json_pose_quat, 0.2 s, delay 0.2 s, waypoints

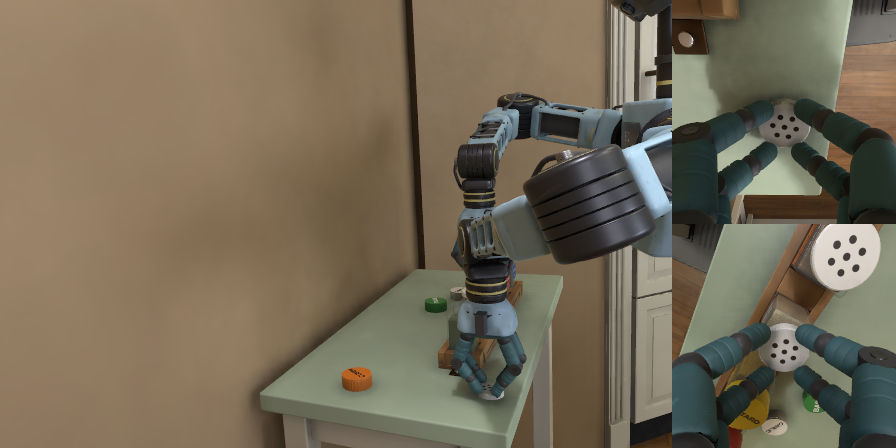R 369 -68 118, 0 0 -100, 91 41 0, 17, tips 20 -17 130, 19 16 129, -19 15 129, -19 -16 129. L 332 209 23, 0 0 -100, -99 10 0, 13, tips 20 15 129, 19 -15 129, -19 -13 129, -19 14 129. Base. Camera 242 1046 420, 35 -92 -17, -94 -34 -7
{"right": {"position": [0.369, -0.068, 0.118], "rotation": [0.000, 0.542, 0.841, 0.001], "gripper": 0.017, "thumb": [0.020, -0.017, 0.130], "index": [0.019, 0.016, 0.129], "middle": [-0.019, 0.015, 0.129], "ring": [-0.019, -0.016, 0.129]}, "left": {"position": [0.332, 0.209, 0.023], "rotation": [0.001, -0.669, 0.743, 0.000], "gripper": 0.013, "thumb": [0.020, 0.015, 0.129], "index": [0.019, -0.015, 0.129], "middle": [-0.019, -0.013, 0.129], "ring": [-0.019, 0.014, 0.129]}, "base": [0.000, 0.000, 0.000]}

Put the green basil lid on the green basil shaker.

{"right": {"position": [0.388, -0.087, 0.148], "rotation": [0.000, 0.310, 0.951, 0.000], "gripper": 0.055, "thumb": [0.018, -0.036, 0.131], "index": [0.019, 0.036, 0.131], "middle": [-0.019, 0.036, 0.131], "ring": [-0.019, -0.037, 0.131]}, "left": {"position": [0.352, 0.165, 0.119], "rotation": [0.000, -0.666, 0.746, 0.001], "gripper": 0.000, "thumb": [0.019, 0.004, 0.125], "index": [0.019, 0.004, 0.121], "middle": [-0.019, 0.005, 0.121], "ring": [-0.019, -0.004, 0.121]}}
